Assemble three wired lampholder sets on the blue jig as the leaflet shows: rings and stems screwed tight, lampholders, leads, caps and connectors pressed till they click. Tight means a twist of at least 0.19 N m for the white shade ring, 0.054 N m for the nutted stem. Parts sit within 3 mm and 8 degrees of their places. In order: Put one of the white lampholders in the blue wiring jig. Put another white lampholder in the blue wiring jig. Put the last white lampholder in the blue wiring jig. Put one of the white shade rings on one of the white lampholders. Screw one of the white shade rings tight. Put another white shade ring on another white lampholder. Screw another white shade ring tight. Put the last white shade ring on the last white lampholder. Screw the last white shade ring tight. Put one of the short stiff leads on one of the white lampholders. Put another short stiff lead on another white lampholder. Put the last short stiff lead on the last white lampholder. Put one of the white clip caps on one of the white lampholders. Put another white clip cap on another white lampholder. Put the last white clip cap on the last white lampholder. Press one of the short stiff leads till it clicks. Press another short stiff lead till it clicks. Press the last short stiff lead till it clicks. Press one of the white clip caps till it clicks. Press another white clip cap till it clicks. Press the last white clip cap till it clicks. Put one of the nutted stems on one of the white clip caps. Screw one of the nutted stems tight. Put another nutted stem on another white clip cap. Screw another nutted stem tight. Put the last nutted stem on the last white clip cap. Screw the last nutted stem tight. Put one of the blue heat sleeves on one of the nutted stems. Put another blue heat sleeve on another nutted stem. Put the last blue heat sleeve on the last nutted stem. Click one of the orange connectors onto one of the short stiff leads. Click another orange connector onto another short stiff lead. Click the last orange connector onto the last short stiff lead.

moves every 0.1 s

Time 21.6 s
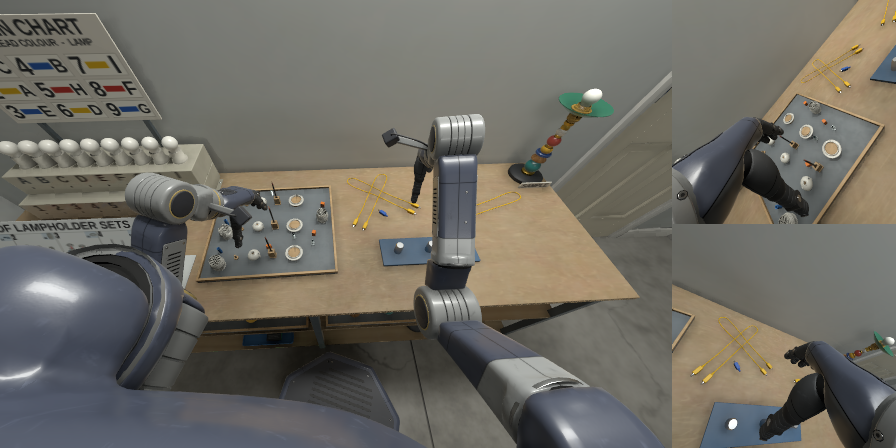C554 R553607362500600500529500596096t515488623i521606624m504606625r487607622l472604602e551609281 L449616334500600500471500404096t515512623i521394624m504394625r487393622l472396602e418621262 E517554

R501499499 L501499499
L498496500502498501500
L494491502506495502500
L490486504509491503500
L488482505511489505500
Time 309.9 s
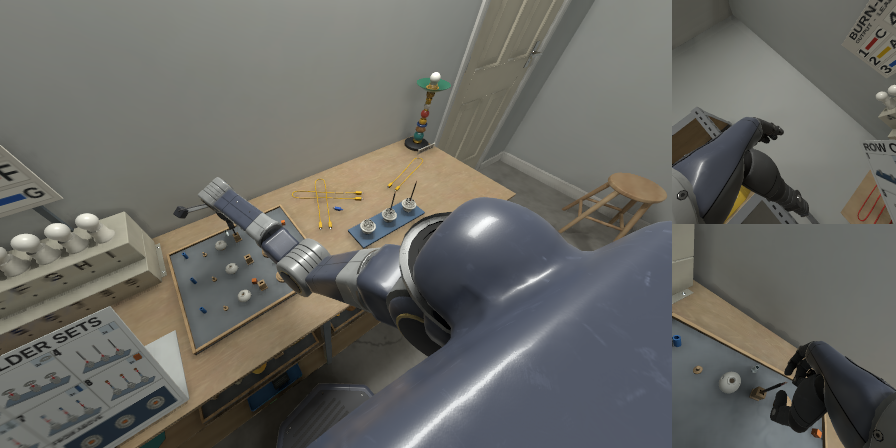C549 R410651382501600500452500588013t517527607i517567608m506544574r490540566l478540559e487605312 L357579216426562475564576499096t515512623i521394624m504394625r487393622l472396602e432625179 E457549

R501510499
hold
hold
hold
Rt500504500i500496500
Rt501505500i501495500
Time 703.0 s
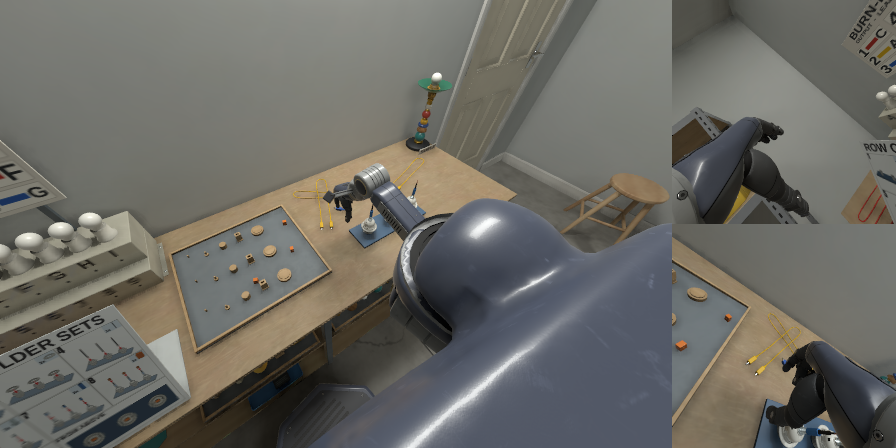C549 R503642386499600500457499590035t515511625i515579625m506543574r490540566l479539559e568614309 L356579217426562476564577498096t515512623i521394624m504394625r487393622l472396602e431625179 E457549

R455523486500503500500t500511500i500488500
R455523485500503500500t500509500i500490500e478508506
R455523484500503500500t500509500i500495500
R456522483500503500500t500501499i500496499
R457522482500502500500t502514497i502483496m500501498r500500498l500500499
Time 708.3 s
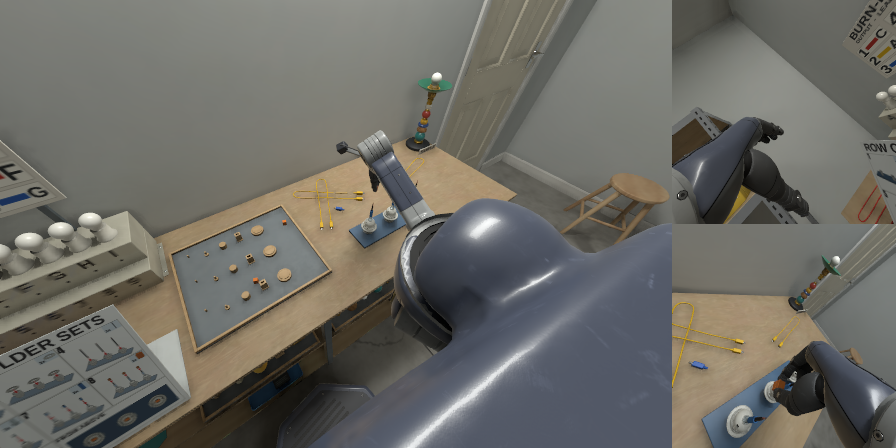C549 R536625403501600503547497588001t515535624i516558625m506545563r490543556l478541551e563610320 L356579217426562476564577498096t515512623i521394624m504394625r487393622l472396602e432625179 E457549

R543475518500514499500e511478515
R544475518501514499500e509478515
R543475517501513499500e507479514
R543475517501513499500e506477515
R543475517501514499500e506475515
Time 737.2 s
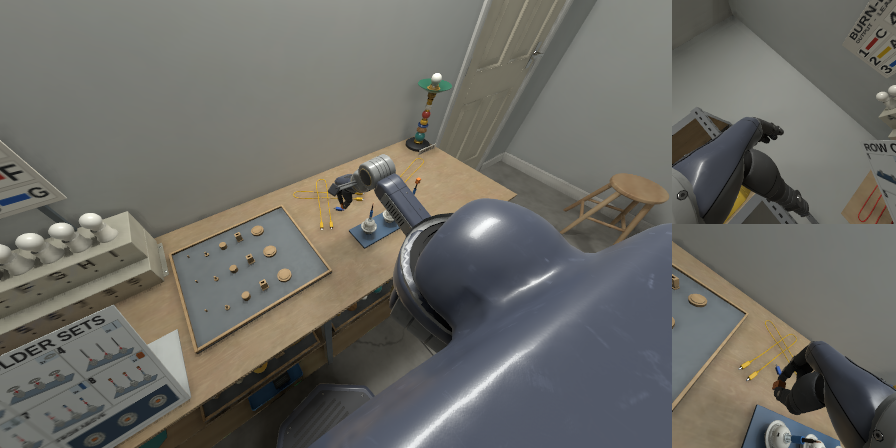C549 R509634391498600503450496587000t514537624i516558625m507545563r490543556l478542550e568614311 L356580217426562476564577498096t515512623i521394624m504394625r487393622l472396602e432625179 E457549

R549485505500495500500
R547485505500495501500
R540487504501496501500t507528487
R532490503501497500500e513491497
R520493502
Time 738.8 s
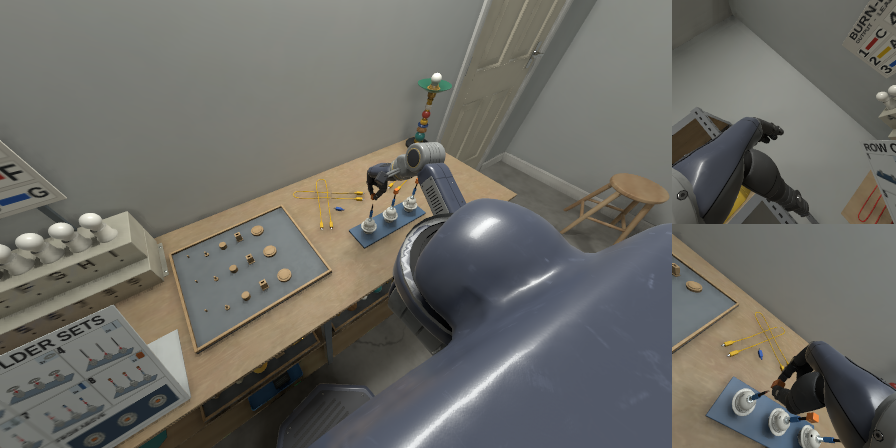C549 R531627394497600504443495582000t518537624i516558625m507545563r490543556l478542550e577609306 L356580217426562476564577498096t515512623i521394624m504394625r487393622l472396602e432625179 E457549

R500503497499496498500
R500504496499495498500
R500504496498495499500
R500505497499496499500t501528487
R500506498
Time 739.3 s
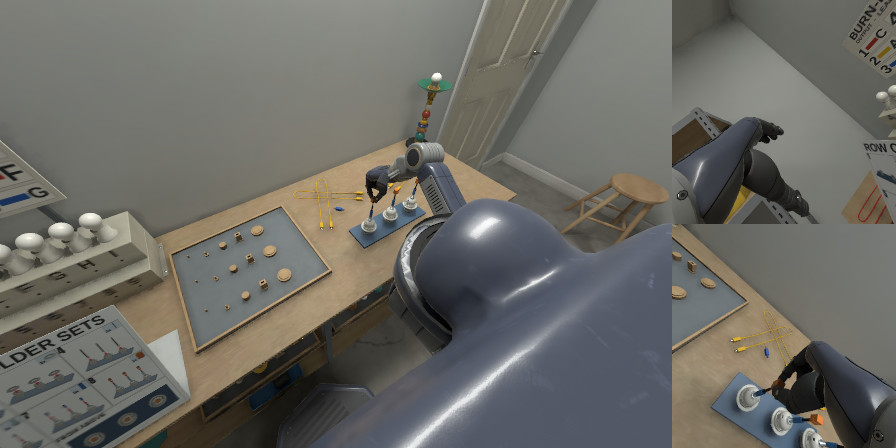C549 R531630392499600502437499577000t518537624i516558625m507545563r490543556l478542550e578608307 L356580217426562476564577498096t515512623i521394624m504394625r487393622l472396602e432625179 E457549

R500508499500499500500
R500507500
R500504499
hold
hold
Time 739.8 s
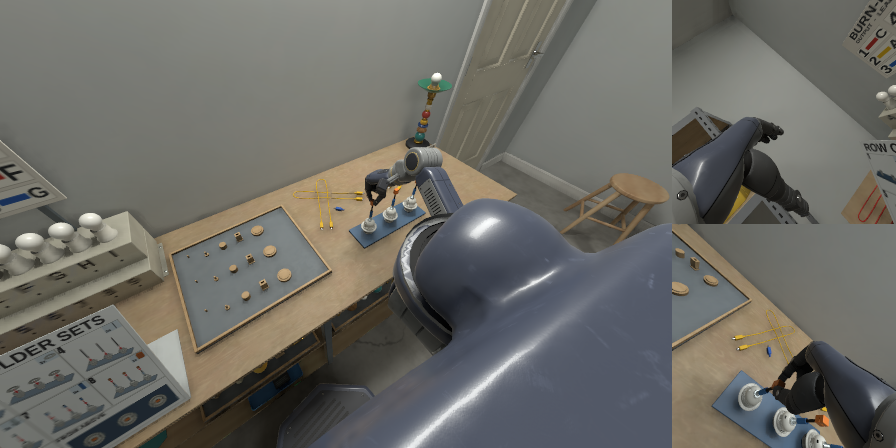C549 R531633392499600501436499577000t517537624i516558625m507545563r490543556l478542550e577609306 L356580217426562476564577498096t515512623i521394624m504394625r487393622l472396602e432625179 E457549

R500500499
R500502499
R500504499
R500506499
R500508499
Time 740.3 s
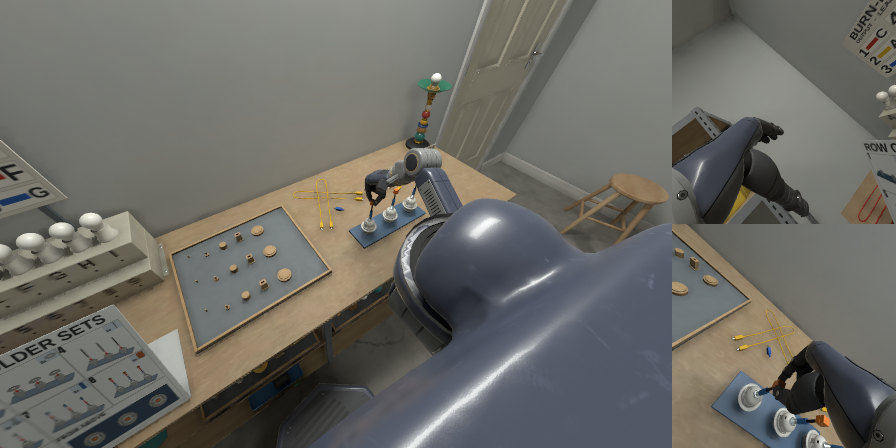C549 R531633393499600502436498577000t517537624i516558625m507545563r490543556l478542550e577610306 L356580218426562476564577499096t515512623i521394624m504394625r487393622l472396602e432625180 E457549

R500510499t501528487i505471485
R501512499
R501514499
R501501501500500500500
R501496501500500500500t504528487
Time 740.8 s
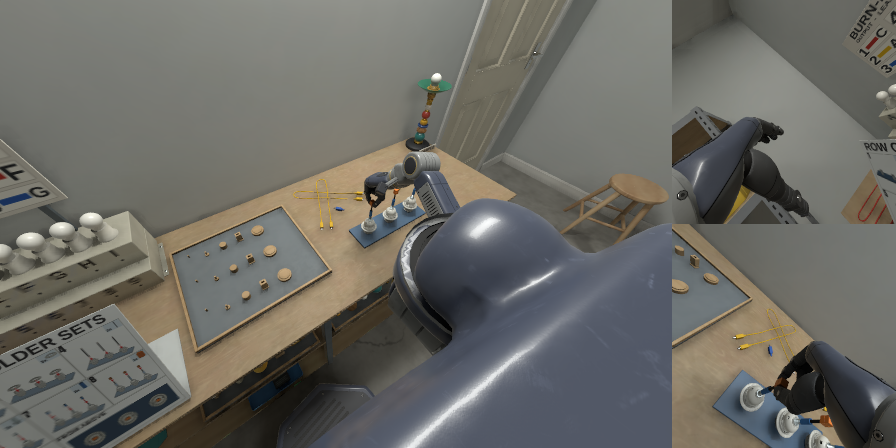C549 R531635393499600502436498577000t515537624i517558625m507545563r490543556l478542550e576610306 L356580218426562476564576499096t515512623i521394624m504394625r487393622l472396602e432625180 E457549

hold
hold
hold
hold
R500499499
hold
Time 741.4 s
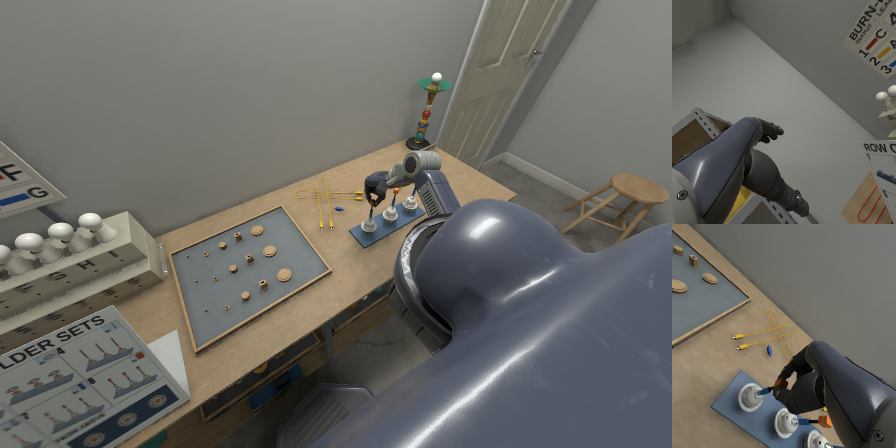C549 R531635392499600502436498577000t516537624i517558625m507545563r490543556l478542550e576610305 L356580217426562476564577498096t515512623i521394624m504394625r487393622l472396602e432625179 E457549

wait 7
Rt502518493i502482493
R500497498t500503499i500497499
R500496498499500500500t500499500i500501500
R501496498t501498500i501502500
Rt500497500i500503500
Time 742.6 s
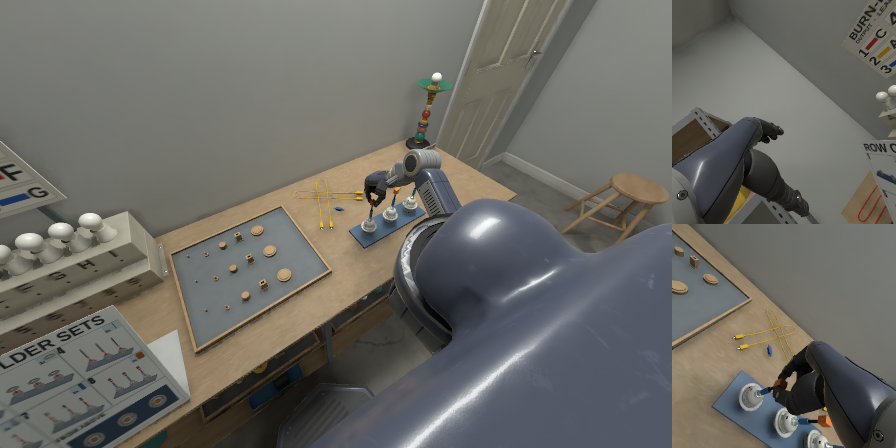C549 R531634392499600501436499577003t516535624i517560626m507545563r490543556l478542550e576610306 L356580217426562476564577498096t515512623i521394624m504394625r487393622l472396602e432625179 E457549

Rt500493500i500505500m500500502r500499501l500499501
Rt499485500i499515499m500499506r500499502l501497503
Rt500482500i499517499m500498507r500498506l500499504
Rt500486500i499513500m500499507r500499504l501499503
Rt500492500m500500506r500499506l501500506
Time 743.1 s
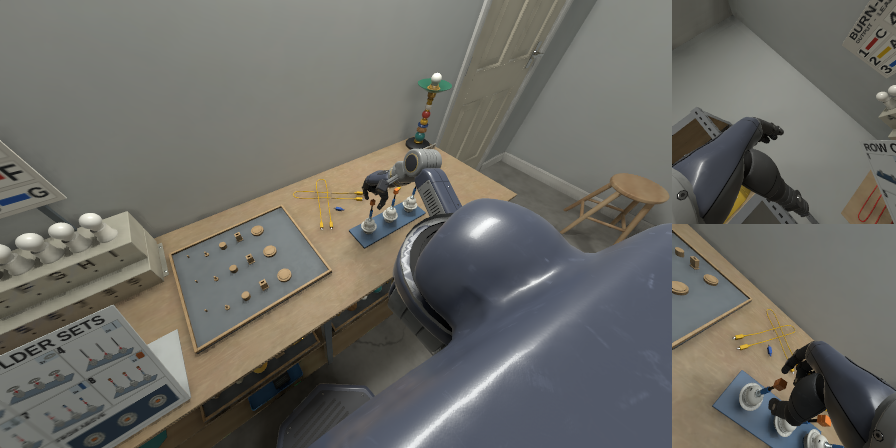C549 R531634392499600501436499577028t516517624i516578625m507543570r490541560l478540554e576610306 L356580217426562476564577498096t515512623i521394624m504394625r487393622l472396602e432625179 E457549

Rr500499505
hold
Rl500500502
R500499499r500500501
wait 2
R500494499
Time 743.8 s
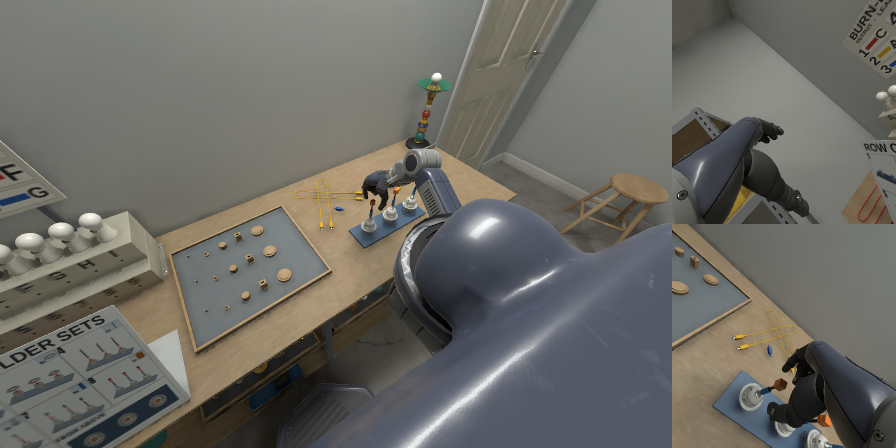C549 R531634392499600501436499577033t515514624i515579625m507544574r490540566l479539560e576610306 L356580217426562476564577498096t515512623i521394624m504394625r487393622l472396602e432625179 E457549

R500482499
R503471496
R509467489
R516468482
R522472477e504501491
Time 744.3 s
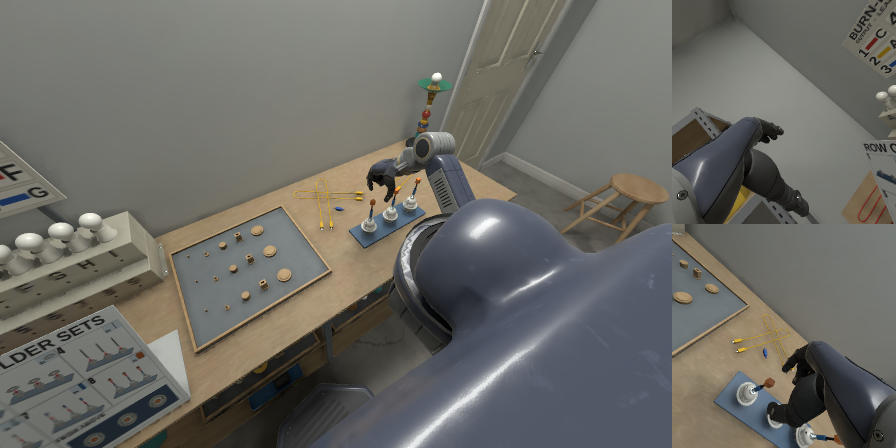C549 R535620388499600501436499577033t515514624i515579625m507544574r490540566l479539560e580606307 L356580217426562476564577498096t515512623i521394624m504394625r487393622l472396602e432625179 E457549

R522478475e496509491
R518484479e493510494
R513490486e494507497
R506495493e497503500
hold
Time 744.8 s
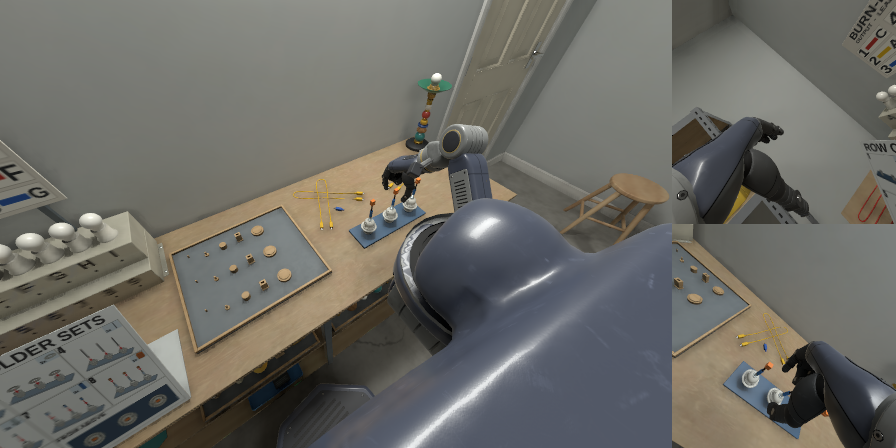C549 R543613380499600502436498577033t515514624i515579625m507544574r490540566l479539560e578610303 L356580218426562476564576498096t515512623i521394624m504394625r487393622l472396602e432625180 E457549

hold
hold
hold
hold
hold
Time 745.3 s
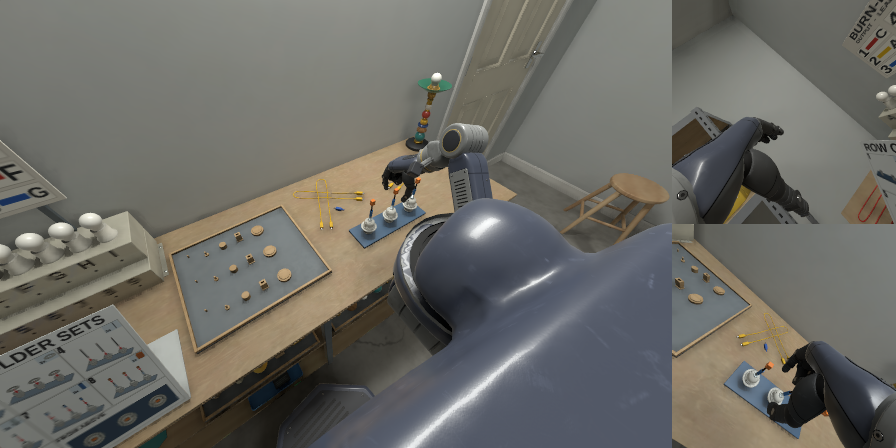C549 R543613380499600501436499577033t515514624i515579625m507544574r490540566l479539560e578610304 L356580218426562476564577498096t515512623i521394624m504394625r487393622l472396602e432625179 E457549

hold
hold
hold
hold
hold
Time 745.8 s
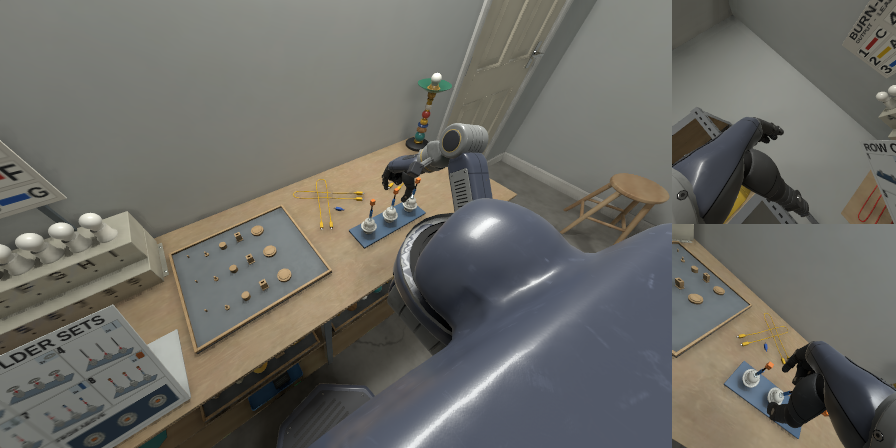C549 R543613380499600501436499577033t515514624i515579625m507544574r490540566l479539560e578610304 L356580218426562476564577498096t515512623i521394624m504394625r487393622l472396602e432625179 E457549

done
